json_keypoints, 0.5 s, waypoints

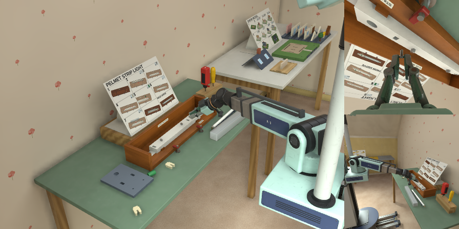R 737 -242 101, 77 14 -62, -46 80 -39, 10. Base. Camera -223 1178 1107, 53 -68 -50, -81 -59 -5
{"arm": {"points": [644.8, -259.4, 176.0, 744.0, -254.2, 107.1, 730.2, -230.4, 95.5]}, "base": [0.0, 0.0, 0.000]}

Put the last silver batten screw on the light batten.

{"arm": {"points": [662.9, -396.5, 132.4, 774.7, -388.6, 87.3, 767.8, -362.0, 83.6]}, "base": [-0.2, 0.0, 0.000]}
